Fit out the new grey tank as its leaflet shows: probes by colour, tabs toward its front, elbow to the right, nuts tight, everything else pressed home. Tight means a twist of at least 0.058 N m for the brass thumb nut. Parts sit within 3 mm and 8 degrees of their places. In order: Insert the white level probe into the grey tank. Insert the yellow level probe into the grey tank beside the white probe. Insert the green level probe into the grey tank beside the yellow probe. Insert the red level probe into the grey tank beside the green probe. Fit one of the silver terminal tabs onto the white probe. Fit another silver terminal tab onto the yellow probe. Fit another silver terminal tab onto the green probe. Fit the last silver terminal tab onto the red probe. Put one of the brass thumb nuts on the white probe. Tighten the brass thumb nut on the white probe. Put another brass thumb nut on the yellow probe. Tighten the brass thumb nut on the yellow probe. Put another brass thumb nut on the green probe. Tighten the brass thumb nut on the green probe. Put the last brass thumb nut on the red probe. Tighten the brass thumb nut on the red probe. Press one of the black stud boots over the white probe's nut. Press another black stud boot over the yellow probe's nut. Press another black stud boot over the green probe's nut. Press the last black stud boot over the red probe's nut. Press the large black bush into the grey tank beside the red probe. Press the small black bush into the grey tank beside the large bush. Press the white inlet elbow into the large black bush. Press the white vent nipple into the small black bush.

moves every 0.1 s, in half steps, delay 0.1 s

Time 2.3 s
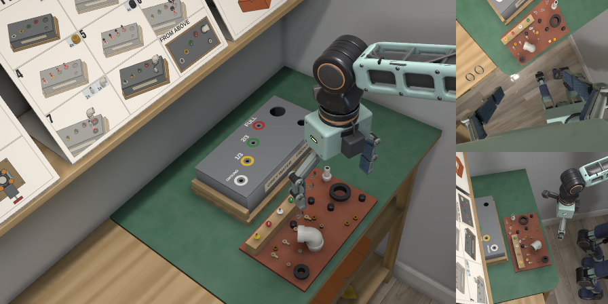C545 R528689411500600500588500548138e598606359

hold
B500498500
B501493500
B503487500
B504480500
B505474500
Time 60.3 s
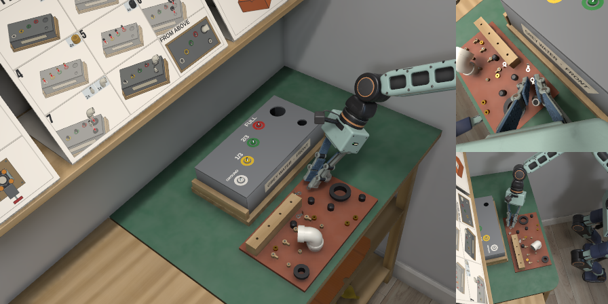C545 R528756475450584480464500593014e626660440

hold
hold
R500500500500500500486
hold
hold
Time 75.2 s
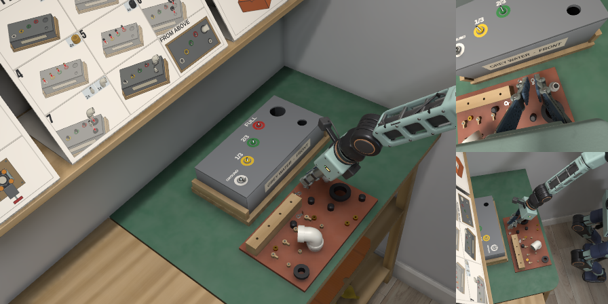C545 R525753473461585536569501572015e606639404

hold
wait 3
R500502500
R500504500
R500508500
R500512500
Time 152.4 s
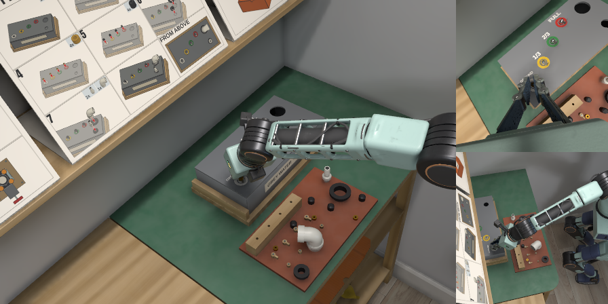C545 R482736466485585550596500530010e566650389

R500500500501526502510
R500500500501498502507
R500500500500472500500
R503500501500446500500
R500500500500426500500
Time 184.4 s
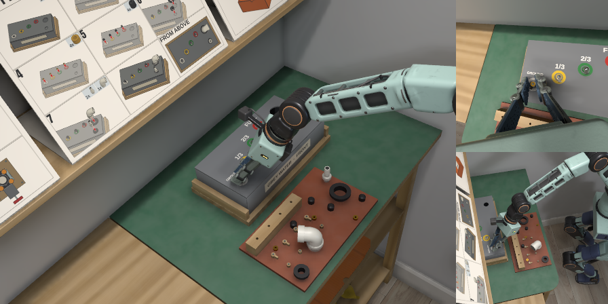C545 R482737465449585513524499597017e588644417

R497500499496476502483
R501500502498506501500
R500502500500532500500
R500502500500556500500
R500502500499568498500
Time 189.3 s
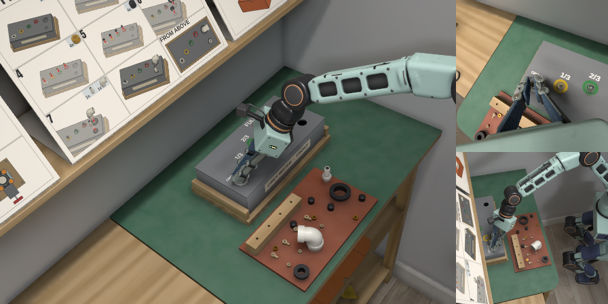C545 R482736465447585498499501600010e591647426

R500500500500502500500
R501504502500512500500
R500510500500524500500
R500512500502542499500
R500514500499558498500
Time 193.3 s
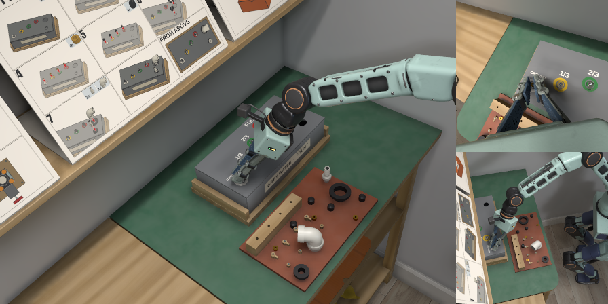C545 R482736465447584504509501600010e590646423

R500514500499562498500
R500514500499560498500
R500512500497554499500
R500508500497540499500
R500506500497526499500
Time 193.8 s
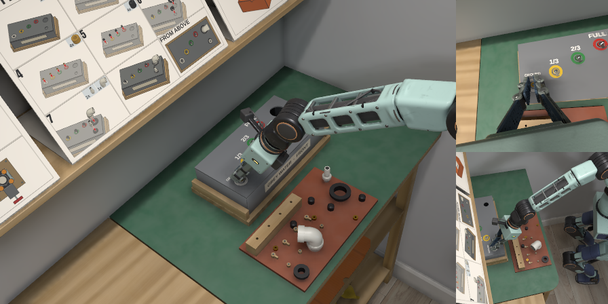C545 R482737465457585531558500581010e582642404

R500502500
R502500499500504500510
R502500499500502500507
hold
hold
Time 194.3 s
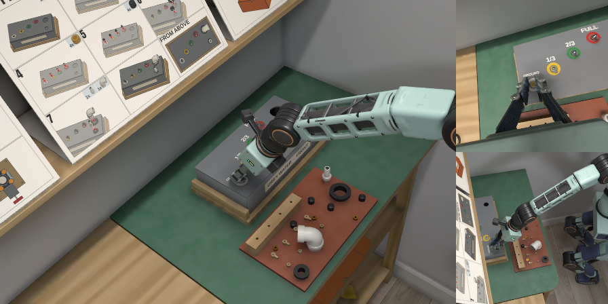C545 R482737465460585534565500576017e579642399

R498500501500498500500
R498500501500482500500
R498502501500464500500
R501500502500444500500
R499500498500430500500
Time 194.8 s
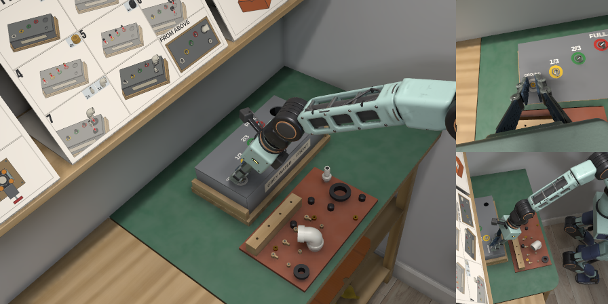C545 R482737465454585526549500587017e582642404

R500496500498436501500
R497496499498452501500
R497498499499472503500
hold
hold
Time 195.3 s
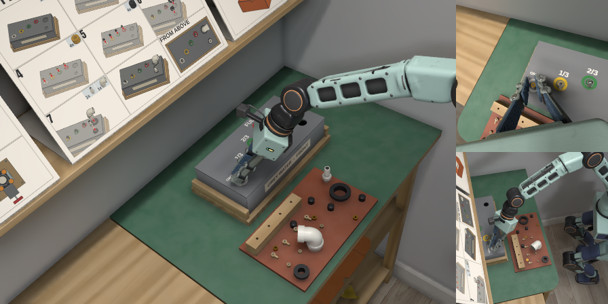C545 R482736465447585504508501600017e590645422

hold
hold
hold
R502500499500482500500
R503500501500466500483
R503500503500476500500
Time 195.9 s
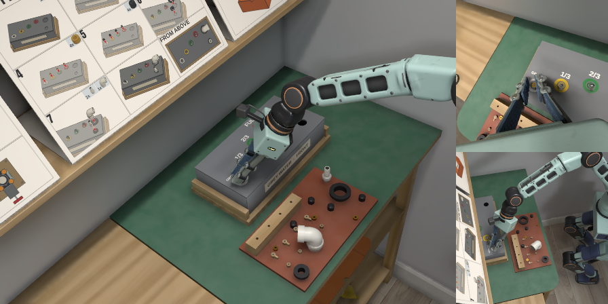C545 R482736465447585499499501600017e590646424

hold
R500500500500498500500
hold
hold
R500500500500502500500
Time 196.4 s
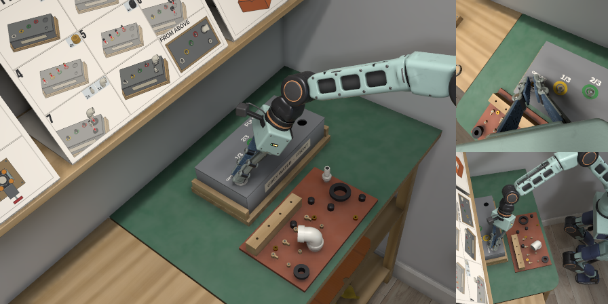C545 R482736466447584495491501600010e591648428

R500504500500510500500
R500510500500518500500
R500512500499532498500
R500514500499548498500
R500514500499558498500
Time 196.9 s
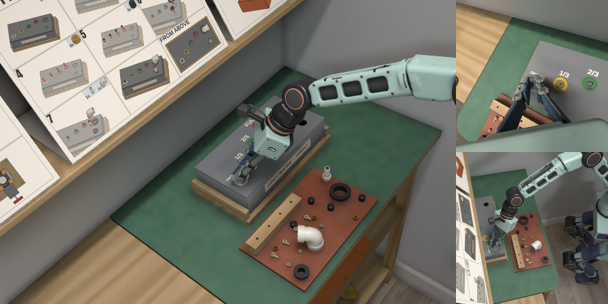C545 R482736465447585505510501599010e590646423

R500514500499562498500
R500514500497560499500
R500512500497554499500
R500510500497542499500
R500506500499526498500
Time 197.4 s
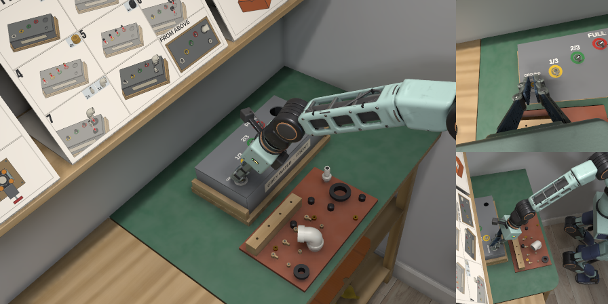C545 R482737465457585531559500581010e581642403

R500504500500514500500
R500502500498506501510
R500500500498502501507
hold
hold
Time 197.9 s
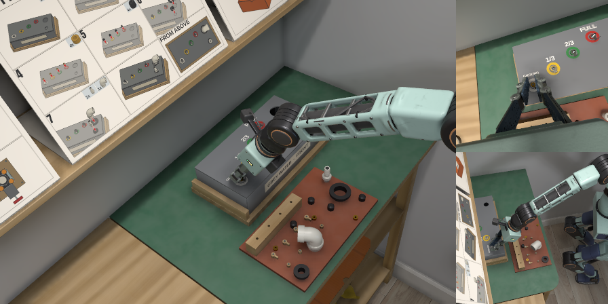C545 R482737466460585534566501575017e579642399

R500500500500496500500
R500500500500482500500
R499500503500464500500
R499502503500444500500
R500500500500428500500
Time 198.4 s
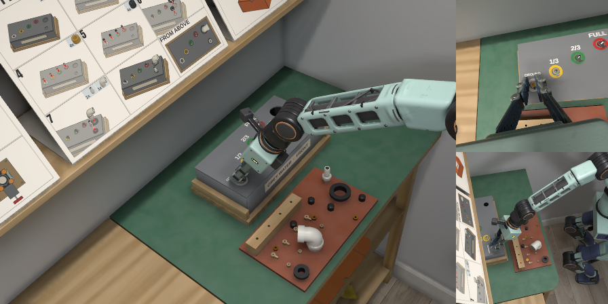C545 R482737466455585526551500586017e581642404

R500498500498434501500
R497496499499450503500e523520560
R497498499499470503500
hold
R500500500500498500500
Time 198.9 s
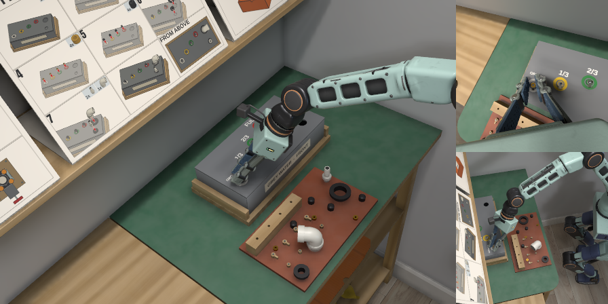C545 R482736466447585504508501600017e589645421

hold
hold
hold
R502500499500484500500
R502500499500470500483
R503502503500478500500
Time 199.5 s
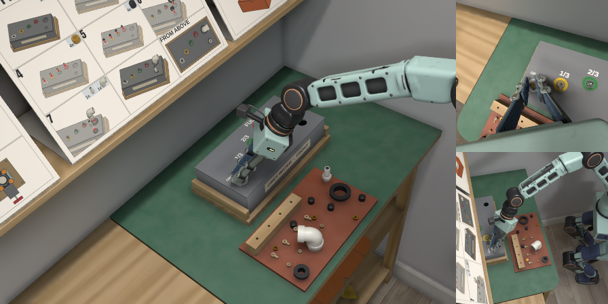C545 R482736465447585501503500600017e590646423

hold
R500500500500498500500
hold
hold
R500500500500502500500
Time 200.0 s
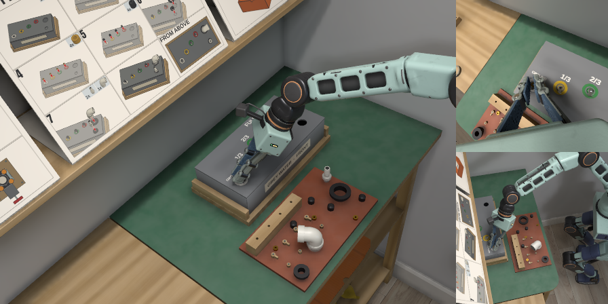C545 R482736465447585496493501600010e591648426

R500506500500508500500
R500510500500518500500
R500512500500528500500
R500512500499536498500
R500510500497532499500
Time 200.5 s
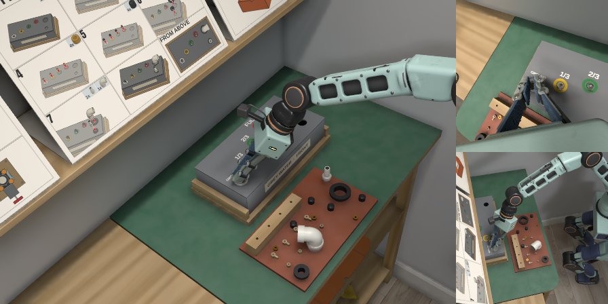C545 R482736465446584502505500600010e590646422

R500508500497524499500
R500504500
R500502500499504498510
R500500500500502500507
hold
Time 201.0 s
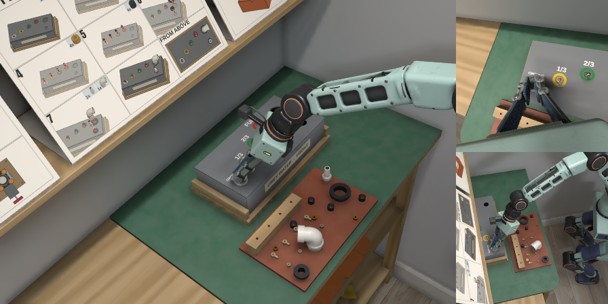C545 R482737465448585511522501598013e588644416

hold
hold
hold
R506488498
R517474495500498500500
R541462489500494500500
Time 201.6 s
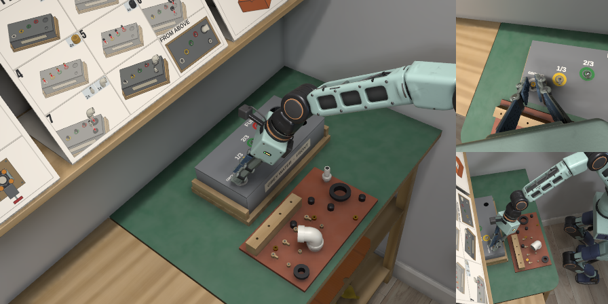C545 R482736465448585512523501597017e589643416

R568462482499490498500
R591474475500488500500
R605490472500486500500
R613500470497484499500
R613502470497484499500
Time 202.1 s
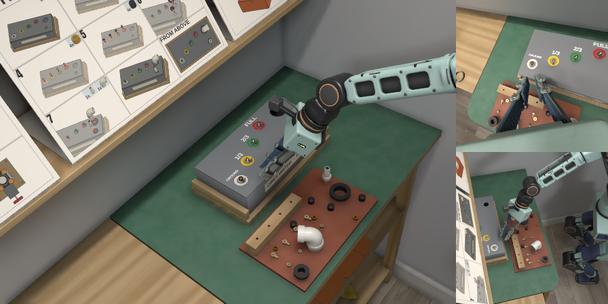C545 R502728460447584508514500599017e605634409

R613504470499484498500
R613508468499484498500
R611526469497484499500
R609548470497484499500
R593568474499486498500
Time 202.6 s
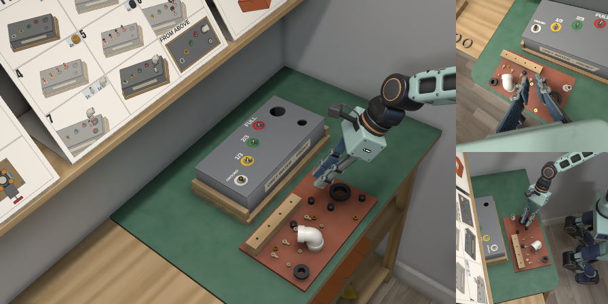C545 R532731451446584500499500600017e620628394

R575580477499490498500
R550584486498494496500
R526574494
R510552498499498498500
R502528499
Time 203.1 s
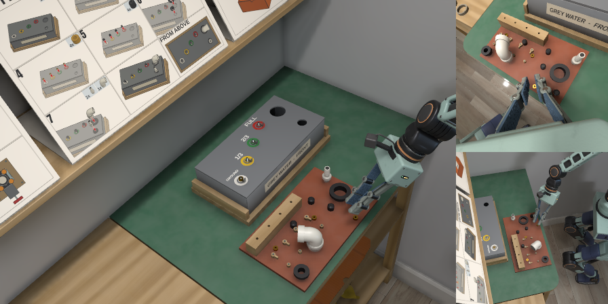C545 R549750447446584495491501600017e621629400

hold
hold
R500500500
hold
hold
hold
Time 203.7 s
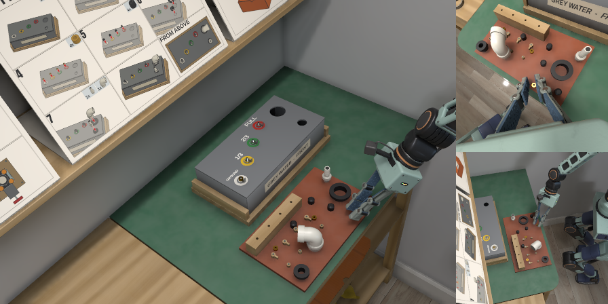C545 R549754447446584495491501600017e621629403

hold
R500502500
R500504500
R500508500
R498512501
R500514500
R500514500
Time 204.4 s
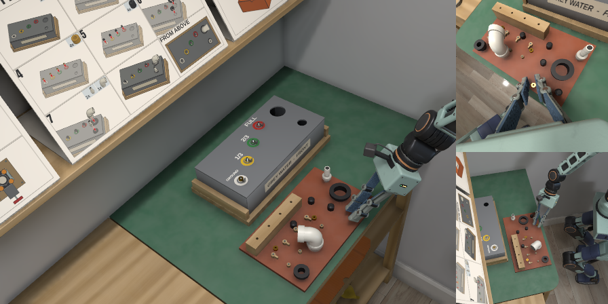C545 R549756447446584495491501600017e621630405

R500512500
hold
R500502500
R500502500500500500491
R500502500500500500483
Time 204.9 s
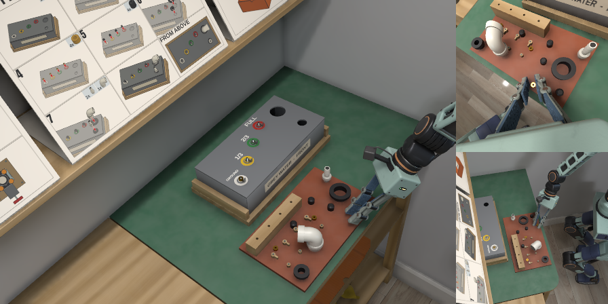C545 R549758447446584495491501600017e620631407

hold
hold
hold
hold
hold
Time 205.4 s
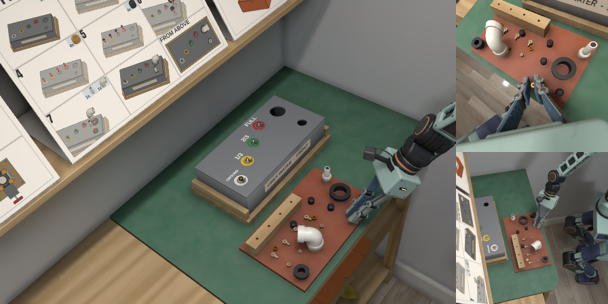C545 R549758447446584495491501600010e620631408

hold
R493488505500502500500
R484474509
R461446521500506500500
R436422533500510500500
R415410546500512500500
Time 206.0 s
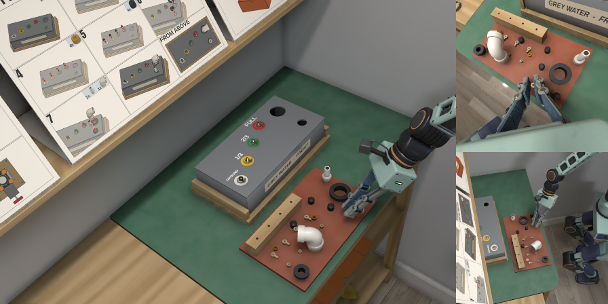C545 R545752449446584496494501600010e620630404

R403412553500516500500
R397432556501518502500
R395456554501518502500
R394480557501518502500
R396496556501516502500
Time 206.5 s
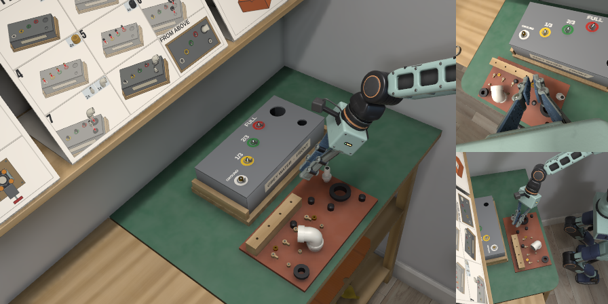C545 R519732463448585503508501600010e612632407

R397500556502516504500
R401502554502518504500
R411502548501516502500e429538523
R425502540501512502500
R454502525501508502500
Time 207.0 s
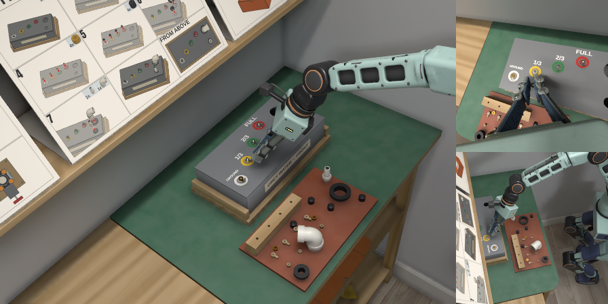C545 R493731478449585511522501598010e593642419

R478504514
R493508505
R500514500501502502500
hold
hold
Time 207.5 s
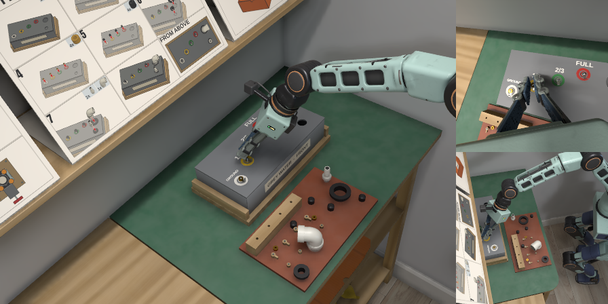C545 R486733482449585513526501597010e587646421

hold
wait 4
R498502501
hold
R500504500
R500504500
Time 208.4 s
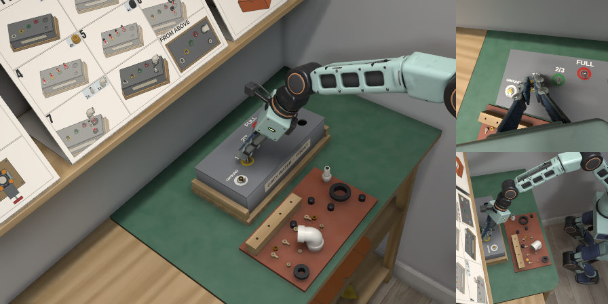C545 R486734482449585513526501596010e587646421

R500506500
R500506500
R500506500
R500504500
hold
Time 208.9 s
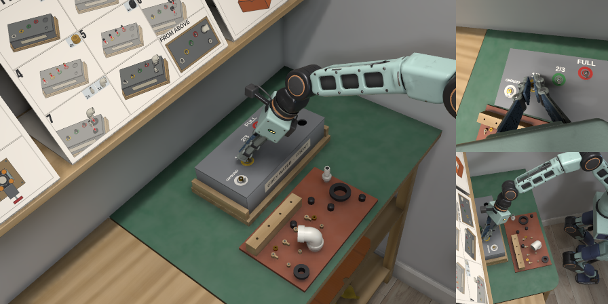C545 R486735482448585513526501596010e587646421

hold
hold
R502500499500512500500
R502500499499528498500
R504502498499552498500
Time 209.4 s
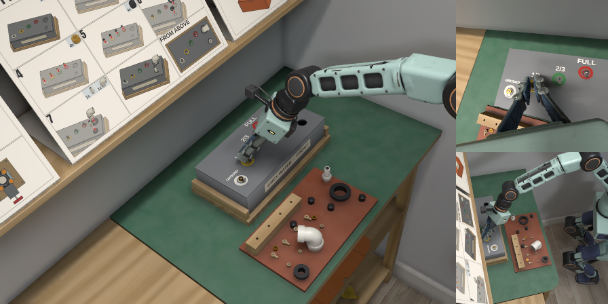C545 R486736482449585515530501596010e587646420

R504502498499572498500
R504502498499582498500
R502502499497586499500
R502502499499586498500
R502500499500582500500
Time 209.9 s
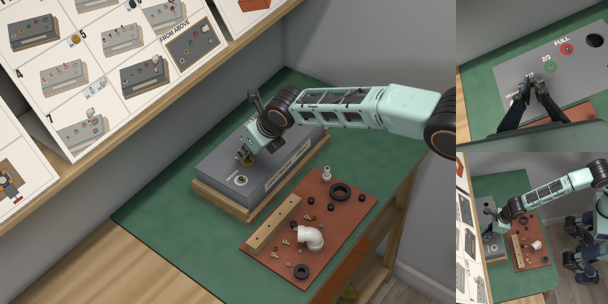C545 R486736482469585542581501558010e572647399

R501500497502566499500
R501500497501546502510
R501500497501516502507
R499500498500488500500
R500500500500460500500
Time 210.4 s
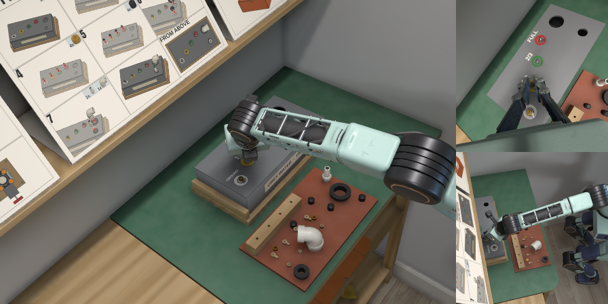C545 R487736481494585552599500511016e558659391

R500502500498438501500
R502500499498422501500
R500500500498414501500
R500500500500412500500
R500498500500412500500
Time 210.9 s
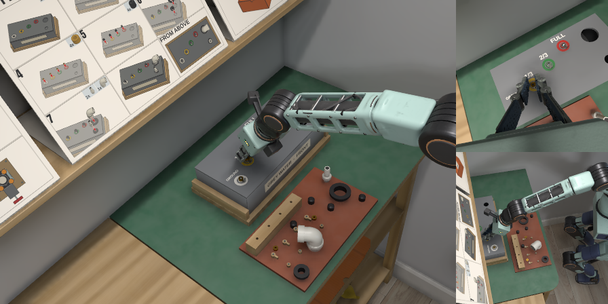C545 R486737481467585540577500564017e574646401

R498498501498414501500
R499496503497416503500e550524599
R500496500497422503500
R499498498499442503500
R501500502498466501483
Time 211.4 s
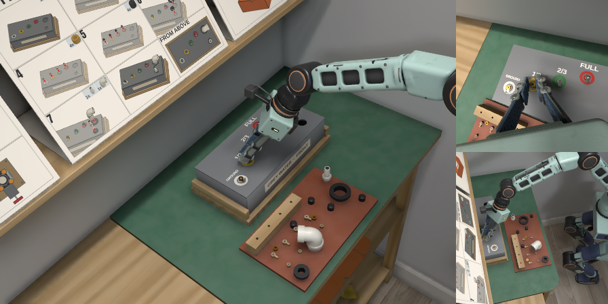C545 R486735481447585504509500600017e589649426

R500502500498494501500
R498502501498520501500
R500502500500546500500
R500502500499566498500
R500502500499580498500
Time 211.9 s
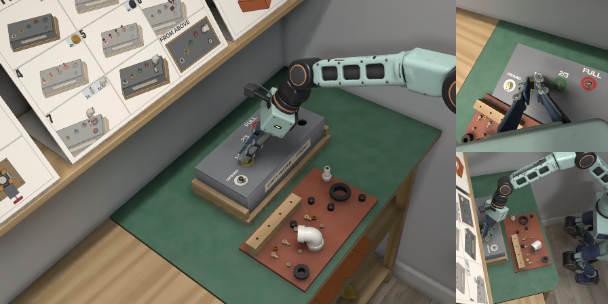C545 R486735481447585505511501599011e589649426

R500504500499586498500
R500504500500588500500
R500504500500590500500
R500502500500588500500
R500502500500584500500
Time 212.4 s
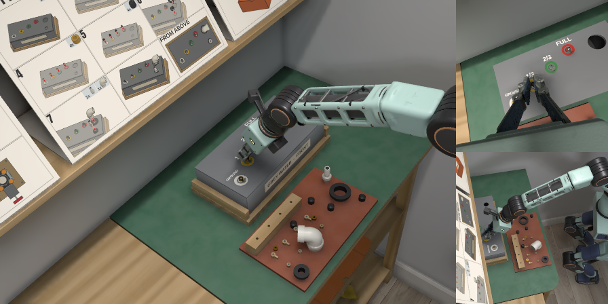C545 R486736481468585541579500561010e573647400

R500500500500572500500
R500500500500550500500
R500500500501524502510
R500500500501496502507
R500500500500472500500
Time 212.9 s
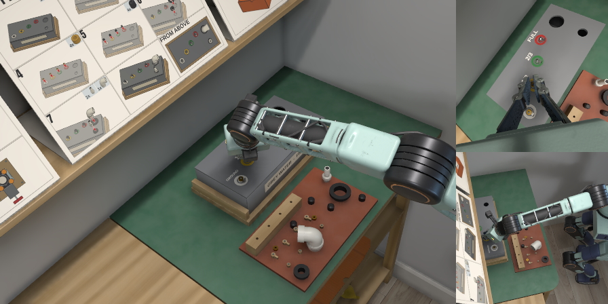C545 R487736481495585552599500510011e558659391

R500500500500446500500
R500500500498428501500
R501500502498416501500
R500502500498412501500
R499500498500412500500
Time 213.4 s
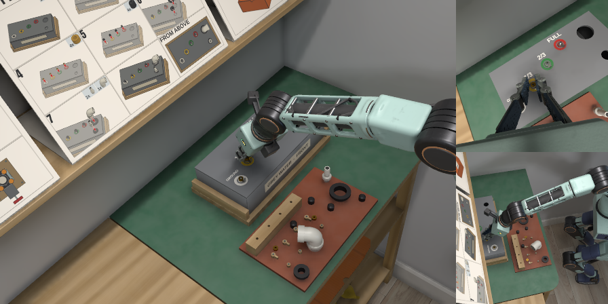C545 R486736482470585542581500559017e572648400

R500496500501412502500
R498496501499414503500
R499496503496418502500e539532594
R500498500496434502500
R499500498499454503483
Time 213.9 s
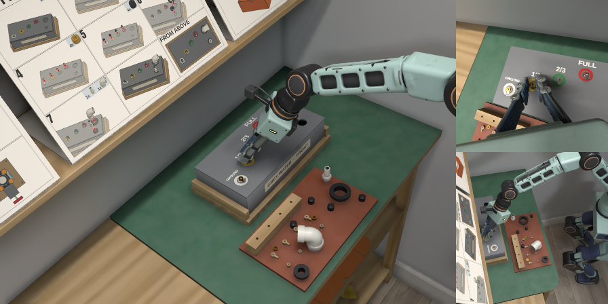C545 R486735482448585508515500599017e588648424

R500502500499482503500
R500502500498508501500
R500502500499538498500
R500502500499562498500
R500504500500574500500
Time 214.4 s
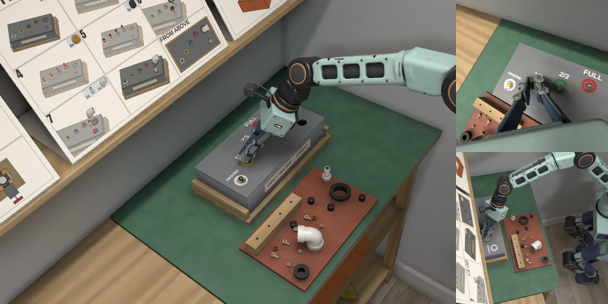C545 R486735481447585503508501600010e589649427

R501504502500582500500
R501504502499586498500
R501504502497588499500
R501502502500592500500
R500502500500586500500
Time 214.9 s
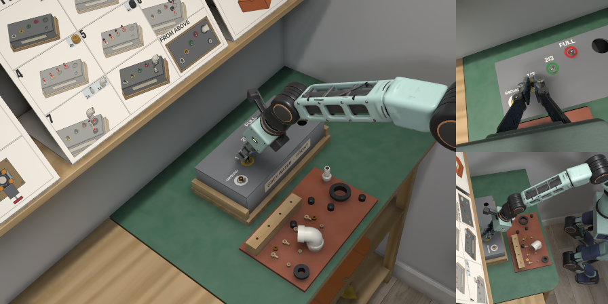C545 R486736481465585539575501566010e575646402

R500502500502578499500
R500500500500558500500
R500500500500536500510
R500500500501510502507
R499502498501482502500
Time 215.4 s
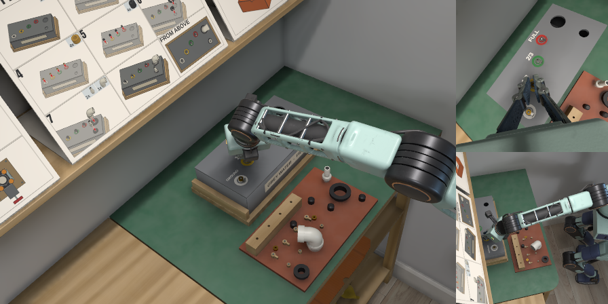C545 R487736482495586552599499510013e558660392

R500500500500456500500
R501500502500434500500
R500500500498420501500
R502500499498414501500
R500500500498412501500
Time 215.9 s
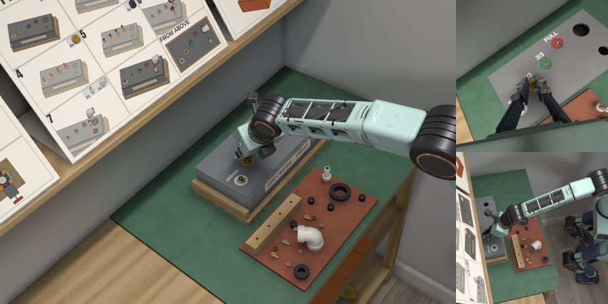C545 R486737481473585544585500553017e570649398

R500498500498412501500
R500496500499412503500
R498496501499418503500
R498498501499426503500e527534580
R500500500498446501500
